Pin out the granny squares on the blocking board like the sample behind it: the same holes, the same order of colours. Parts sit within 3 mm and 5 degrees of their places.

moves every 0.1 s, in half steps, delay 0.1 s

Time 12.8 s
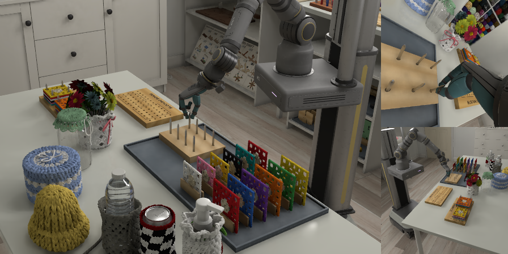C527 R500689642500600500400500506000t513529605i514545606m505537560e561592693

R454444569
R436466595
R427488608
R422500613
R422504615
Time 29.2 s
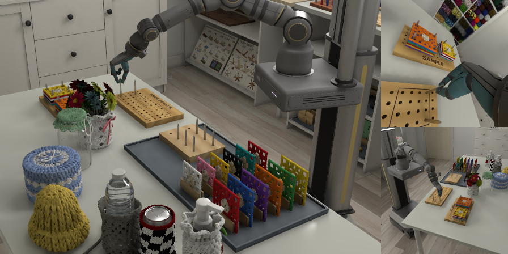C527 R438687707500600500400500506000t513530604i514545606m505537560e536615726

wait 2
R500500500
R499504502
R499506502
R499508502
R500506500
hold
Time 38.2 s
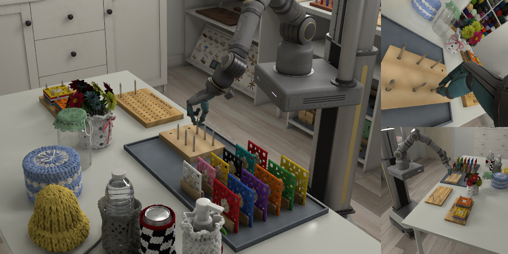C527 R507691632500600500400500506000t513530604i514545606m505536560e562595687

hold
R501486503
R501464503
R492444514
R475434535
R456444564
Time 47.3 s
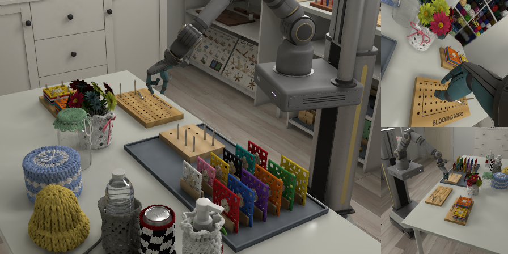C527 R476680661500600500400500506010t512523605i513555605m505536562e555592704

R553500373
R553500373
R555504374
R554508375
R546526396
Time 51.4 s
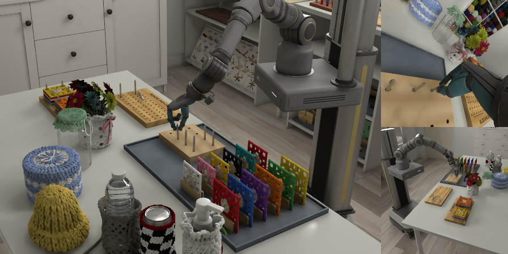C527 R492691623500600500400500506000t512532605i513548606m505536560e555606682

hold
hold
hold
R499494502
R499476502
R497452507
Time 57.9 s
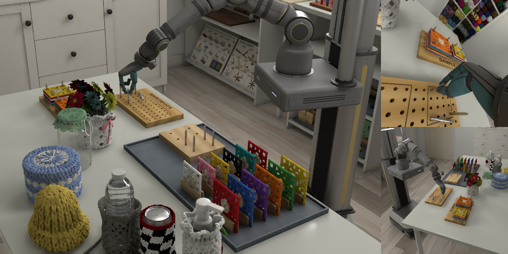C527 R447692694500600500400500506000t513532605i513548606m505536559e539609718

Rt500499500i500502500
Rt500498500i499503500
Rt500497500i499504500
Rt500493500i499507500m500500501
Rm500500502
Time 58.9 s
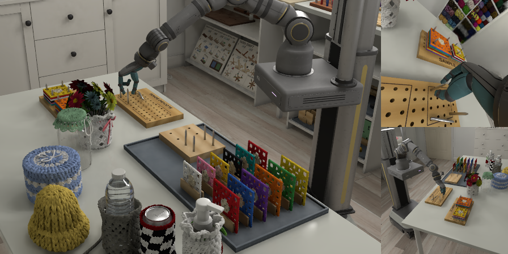C527 R447692694500600500400500506010t513523605i513556606m505536562e539609718

hold
hold
hold
R500498500
hold
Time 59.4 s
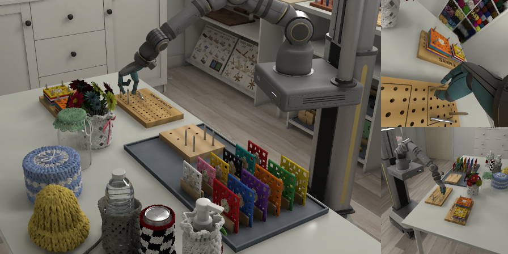C527 R447692694500600500400500506010t513523605i513555605m505536562e539609718

R500496500
hold
R499494502
R499492502
R499478502
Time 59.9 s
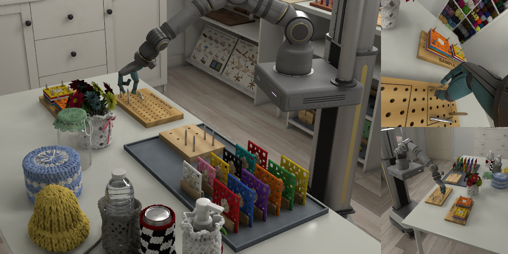C527 R447692694500600500400500506010t513523605i513555605m505536562e539609718

R500456500
R514442486
R540440461e531452493
R566452430
R583472411
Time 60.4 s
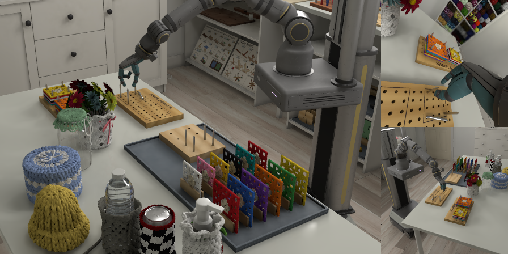C527 R450682690500600500400500506010t513523605i513555605m505536562e544601717

R590488403
R594496401
R594498401
R594500401
R595500399
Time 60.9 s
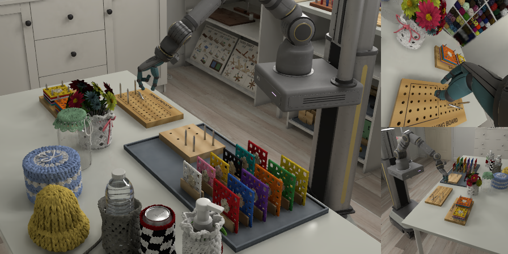C527 R469680669499600500400499506010t513523605i513555605m505536562e554592706

R594500401
R595500399e529492462
R594500401
R594500401
R594500401
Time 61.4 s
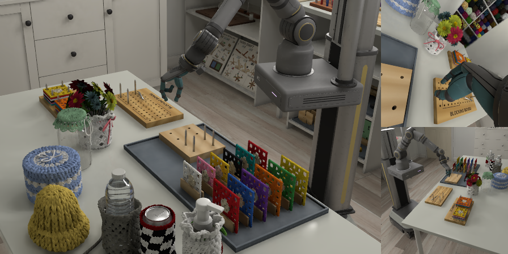C527 R488680650500600500400500506010t513523605i513555605m505536562e560590699

R593502398
R592506400
R583520411
R566542430
R543556455
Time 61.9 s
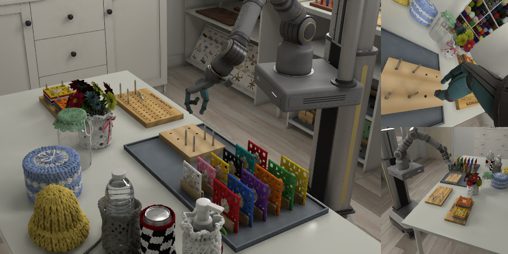C527 R509682627500600500400500506010t513523605i513555605m505536562e564594687

R522556479
R508540492
R500522500
hold
hold
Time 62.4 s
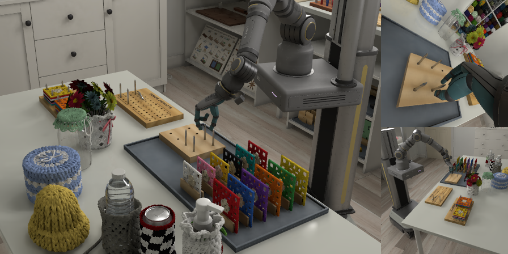C527 R513691622500600500400500506010t513523605i513555605m505536562e564598682

hold
hold
hold
hold
R498498504
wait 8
R497498503
hold
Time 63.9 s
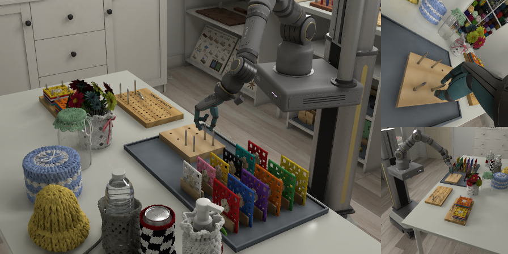C527 R513691623500600500400500506010t513523605i513555605m505536562e564598682

hold
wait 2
Rt500506500i500496501
hold
Rt500506500i500495500
Rt500506500i501492500
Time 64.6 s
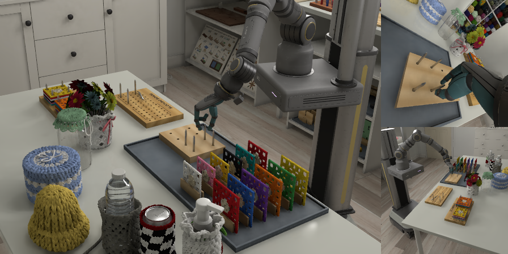C527 R513691623500600500400500506005t513527605i513553606m505536562e563598683

Rt500505500i501493500
Rt500506500i501492499
Rt500502500i501495499
Rt501504498i501494498m500500499
Ri501495498m500500498
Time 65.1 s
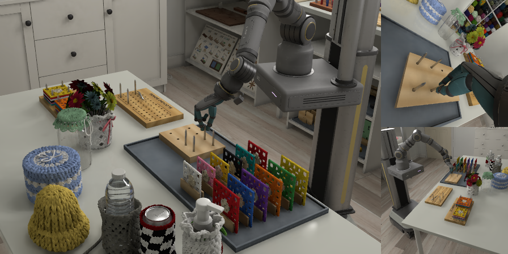C527 R513691623500600500400500506000t513531606i514546606m505536562e563598683

hold
Rt500504499m500500498
hold
hold
hold
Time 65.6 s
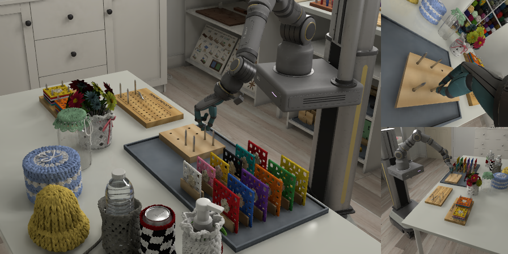C527 R513691623500600500400500506000t513531605i514546606m505536560e563598683

R499486502
R499460502
R490440518
R472432547
R452446578
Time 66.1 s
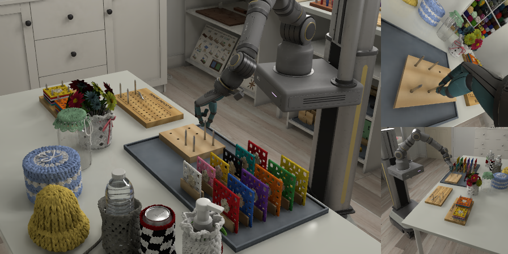C527 R512685624500600500400500506000t513531605i514546606m505536559e565593687

R437468604e497464564
R430490616
R427502623
R427504623
R426504625
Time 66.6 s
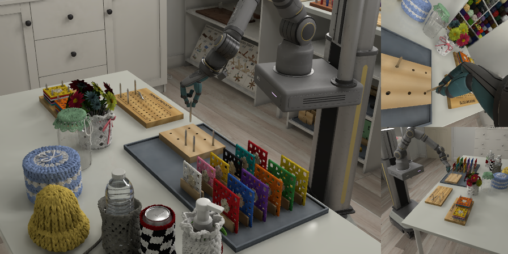C527 R500680644500600500400500506000t513531605i514546606m505536559e564588697

R426506625
R424506624
R425506622
R425504622
R428508620
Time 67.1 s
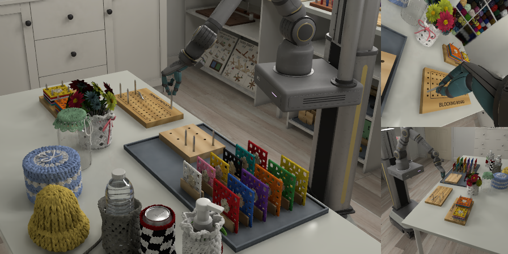C527 R484681670500600500400500506000t513531605i514546606m505536559e562586706

R433514613
R447522590
R464530559
R483528530
R494518510
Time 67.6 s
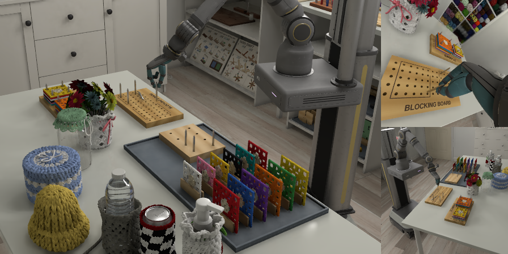C527 R471685692500600500400500506000t513531605i514546606m505536559e555590714

hold
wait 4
R500500500
hold
hold
hold
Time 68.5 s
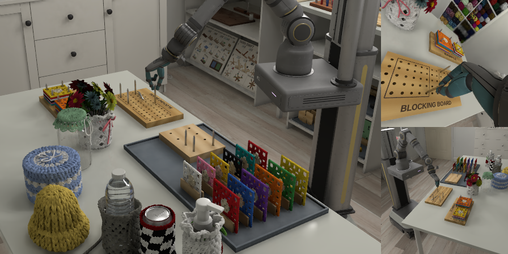C527 R470687692500600500400500506000t513531605i514546606m505536559e554591713

hold
hold
hold
hold
hold
R504500502
R506500502
R506500502
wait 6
R500502500
R500504500
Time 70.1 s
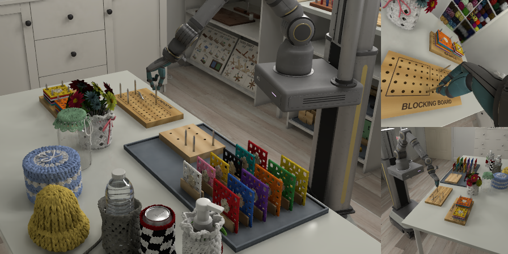C527 R471687693500600500400500506000t513531605i514546606m505536559e555590713

R500506500e494502504
R499508502
R499506502
hold
hold
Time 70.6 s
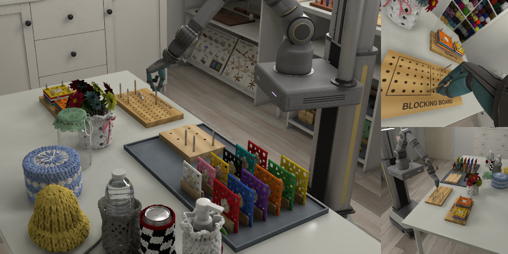C527 R471689693500600500400500506000t513531605i514546606m505536559e554591713

hold
R500508500
R500514500
R500518500
R498516499
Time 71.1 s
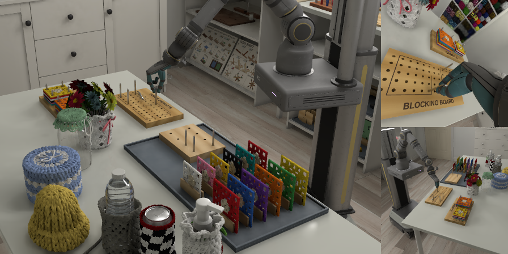C527 R471691693500600500400500506000t513531605i514546606m505536559e553591712

hold
R500506500
hold
hold
hold
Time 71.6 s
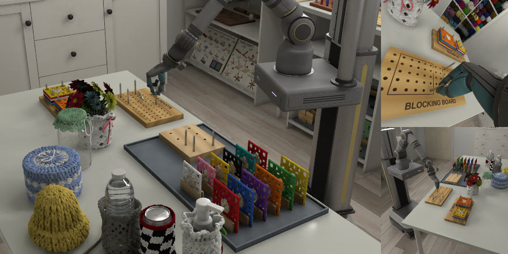C527 R471692692500600500400500506000t513531605i514546606m505536559e552592711

Ri500497499
Rt500501500i500499500
Rt500499500i500501500
Rt500498500i500501500
Rt500498500i500502500
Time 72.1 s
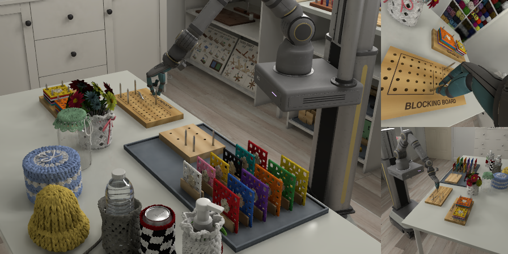C527 R471692692500600500400500506000t513530605i514547606m505536559e553592711

Rt500497500i500502500
Rt500495500i499506500
Rt500494499i499508499m500500502
hold
hold
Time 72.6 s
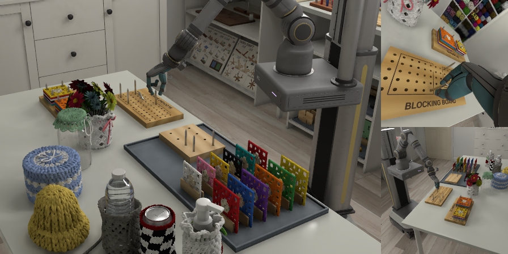C527 R471692692500600500400500506008t512524605i513553605m505536560e553592711

Rt500499500m500500501
Rm500500501
hold
R500498500
hold
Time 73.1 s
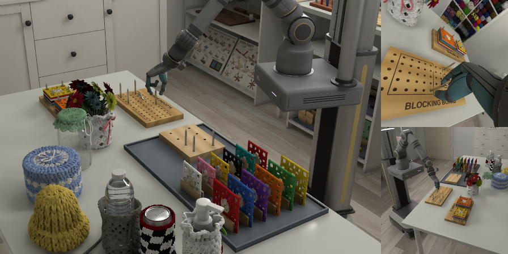C527 R471692692500600500400500506011t512523604i513556605m505536562e553592711

R499496502
R499494502
R499492502
R500488500
R500470500
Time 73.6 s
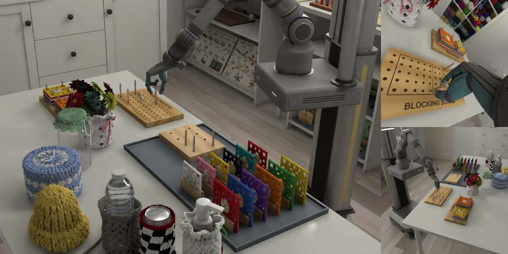C527 R471691692500600500400500506011t512523604i513556605m505536562e553592712

R502450494
R511440468
R522444433
R534462399
R539480382
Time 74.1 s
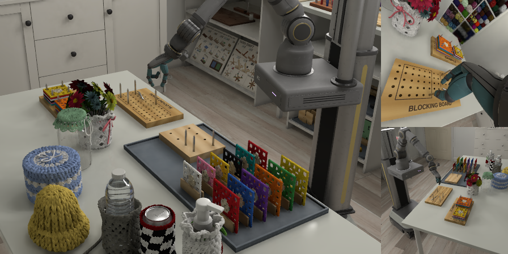C527 R473681686500600500400500506011t512523604i513556605m505536562e557588713

R544494373
R544500373
R545500371e498518454
R543500373
R543500373
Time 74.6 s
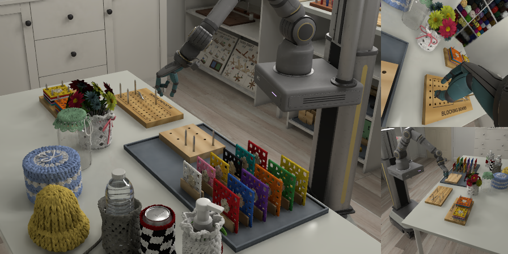C527 R484680656500600500400500506011t512523604i513556605m505536562e558590701

R543500373
R545500371
R544502373
R544504373
R542512379
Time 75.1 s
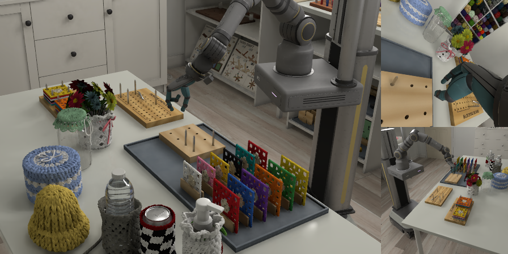C527 R492680631500600500400500506011t512523604i513556605m505536562e558596691

R535532400
R526552428
R513556460
R505548483
R501530498
